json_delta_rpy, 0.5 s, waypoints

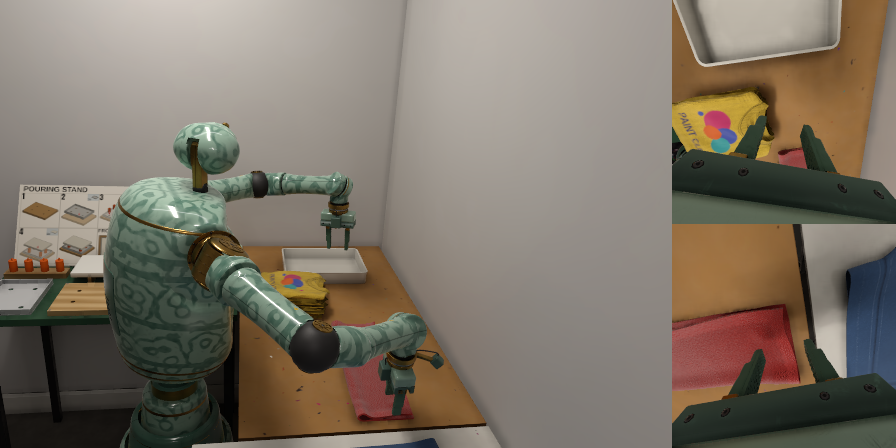R 447 -416 55, 3 12 -99, -26 -96 -12, 55. L 574 195 198, 4 -2 -100, 80 -60 5, 48. Base. Camera -174 -1295 878, 42 84 -34, 90 -42 7

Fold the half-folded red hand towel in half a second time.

{"right": {"position": {"x": -1.5, "y": -0.2, "z": -17.0}}, "left": {"position": {"x": -0.1, "y": -0.1, "z": 0.1}}}
